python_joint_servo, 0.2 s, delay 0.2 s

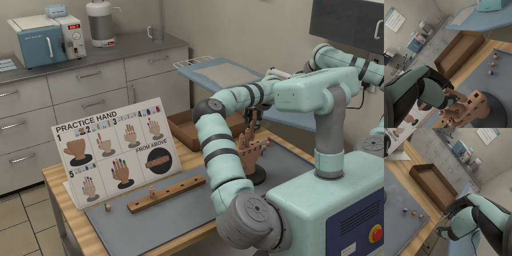R joints 95 98 -62 105 119 -85 53, 516 -365 274, 0 0 -100, 100 9 0, 28, tips 13 19 104, 18 60 105, 3 60 105. L joints 127 16 -84 76 110 -97 118, 503 -153 221, 0 0 -100, -100 1 0, 11, tips 13 -28 104, 18 -51 105, 4 -51 105. Torso joints 203. Base. Camera -397 649 881, 75 -45 -49, -53 -85 -3
right.servo_j([1.657, 1.716, -1.080, 1.832, 2.069, -1.481, 0.918])
right.gripper.move(0.028)
right.move_thumb(0.013, 0.019, 0.104)
right.move_index(0.018, 0.060, 0.105)
right.move_middle(0.003, 0.060, 0.105)
left.servo_j([2.225, 0.286, -1.474, 1.324, 1.926, -1.700, 2.054])
left.gripper.move(0.011)
left.move_thumb(0.013, -0.028, 0.104)
left.move_index(0.018, -0.051, 0.105)
left.move_middle(0.004, -0.051, 0.105)
torso.move(0.203)
base.move(0.000, 0.000, 0.000)

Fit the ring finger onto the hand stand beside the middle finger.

right.servo_j([1.656, 1.717, -1.080, 1.831, 2.069, -1.479, 0.916])
left.servo_j([2.225, 0.286, -1.479, 1.347, 1.924, -1.697, 2.075])
left.gripper.move(0.000)
left.move_thumb(0.012, -0.035, 0.102)
left.move_index(0.018, -0.048, 0.104)
left.move_middle(0.004, -0.045, 0.103)
